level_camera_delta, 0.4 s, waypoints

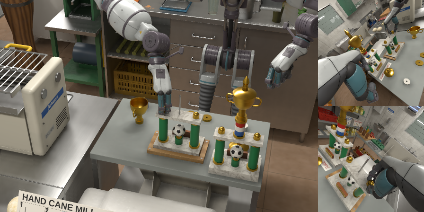R 22 1079 1494, 0 100 0, 7 0 -100, 14, tips 21 42 152, 34 77 154, 8 75 154. L 461 989 1510, 1 100 0, 72 -1 69, 29, tips 24 -24 133, 24 -92 135, 9 -54 93. Base. Camera 1273, 0 58 81, 100 0 0

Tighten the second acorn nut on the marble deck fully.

R502499498500581501486t503517495i498492498m500493497 L501500499500500500501t500501500i500500500m500500500 B500500500
